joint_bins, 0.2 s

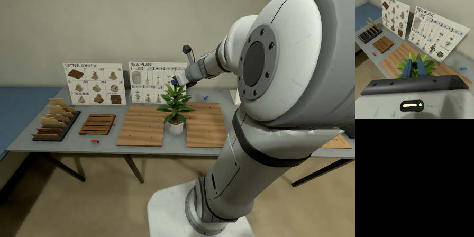R joints 15 -3 128 68 35 85, 540 -6 364, 68 37 -64, 48 -88 0, 14. Torso joints 485. Base. Camera -1 130 739, 63 -17 -75, -26 -97 0

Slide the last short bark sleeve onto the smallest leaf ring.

128 132 133 140 125 113 1 128 128 128 128
